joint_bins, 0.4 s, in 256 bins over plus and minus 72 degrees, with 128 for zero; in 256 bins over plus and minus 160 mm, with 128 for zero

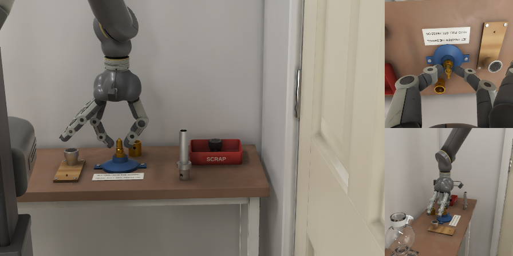R joints 36 35 6 110 -14 41 -118, 504 -256 74, 1 3 -100, 19 98 3, 23, tips 0 -24 176, 30 125 157, 0 22 178, -30 125 156. Torso joints 746. Camera -972 -257 570, 95 -11 -31, -12 -99 -1

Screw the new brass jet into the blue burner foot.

139 130 142 127 111 132 77 23 128 132 128 128 128 128 128 125 128 128 128 128 128
